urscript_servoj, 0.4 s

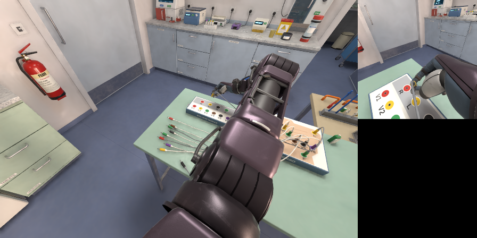R joints 10 101 -89 55 60 55 115, 263 -676 962, 56 43 -70, 63 -78 3, 0, tips 7 29 104, 14 46 106, 5 38 53, -8 36 47, -18 35 43. Torso joints 692. Base. Head -56 48. Camera 93 -71 1412, 37 -56 -74, -83 -55 0
servoj([0.1707, 1.7675, -1.5470, 0.9601, 1.0411, 0.9606, 2.0157])
rq_move(254)
set_thumb([0.007, 0.029, 0.104])
set_index([0.014, 0.046, 0.106])
set_middle([0.005, 0.038, 0.053])
set_ring([-0.008, 0.036, 0.047])
set_little([-0.018, 0.035, 0.043])
set_torso([0.692])
set_base([0.000, 0.000, 0.0000])
set_head([-0.9856, 0.8304])

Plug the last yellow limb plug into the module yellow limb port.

servoj([0.1770, 1.7133, -1.5729, 0.9497, 1.1092, 0.9295, 2.0180])
rq_move(255)
set_thumb([0.016, 0.043, 0.100])
set_index([0.015, 0.035, 0.102])
set_ring([-0.009, 0.036, 0.046])
set_little([-0.018, 0.036, 0.043])
set_base([0.000, 0.000, 0.0005])
